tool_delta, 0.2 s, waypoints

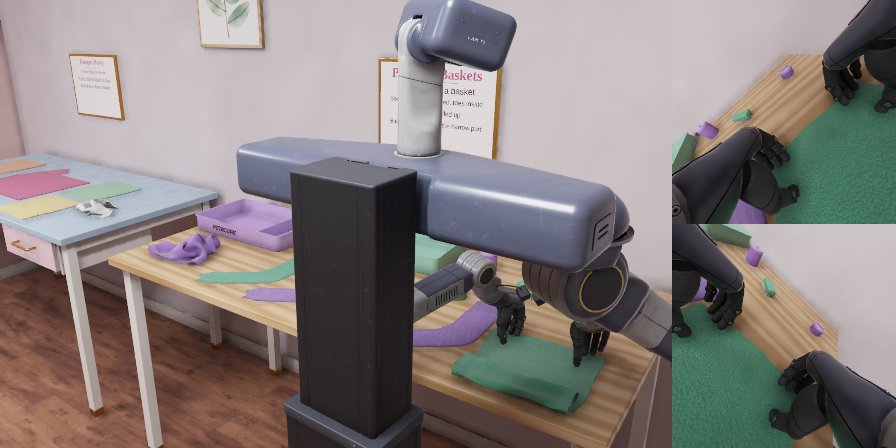R 527 729 1198, 0 100 6, 46 -5 89, 34, tips 15 22 124, 21 71 126, 4 71 125, -12 72 121, -28 74 110. L 398 729 1294, 6 100 1, -74 5 -68, 34, tips 15 -23 125, 21 -71 126, 4 -72 126, -12 -72 122, -28 -74 109. Base. Camera 751, -1 32 95, 100 2 0

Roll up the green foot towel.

R500501503500500500501t500500500i500500500m500500500r500500500l500500500 L500499502t500500500i500500500m500500500r500500500l500500500 B500500500
